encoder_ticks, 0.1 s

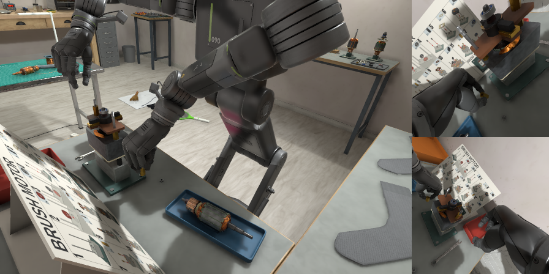R joints 104 66 -107 123 69 -45 36, 444 -195 1056, 10 7 -99, 84 52 12, 15, tips 15 26 124, 15 68 125, 6 43 74, -10 40 66, -22 39 60. L joints 97 22 -127 115 37 -60 107, 426 46 897, 0 0 -100, -98 18 0, 3, tips 15 -33 124, 16 -56 126, 7 -45 64, -10 -42 57, -22 -41 52. Torso joints 359. Base. Camera 694 490 1303, -64 -56 -52, -69 72 6
3233,2797,834,3451,2828,1539,2457,15,15,26,124,15,68,125,6,43,74,-10,40,66,-22,39,60,3151,2300,604,3352,2465,1370,3266,3,15,-33,124,16,-56,126,7,-45,64,-10,-42,57,-22,-41,52,359,0,0,2048

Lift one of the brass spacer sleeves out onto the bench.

3260,2669,849,3417,2865,1442,2543,15,14,25,124,15,68,125,6,43,75,-10,40,66,-21,39,60,3083,2288,596,3309,2402,1373,3283,0,15,-40,122,17,-48,123,7,-45,64,-11,-42,57,-21,-40,53,359,0,0,2048
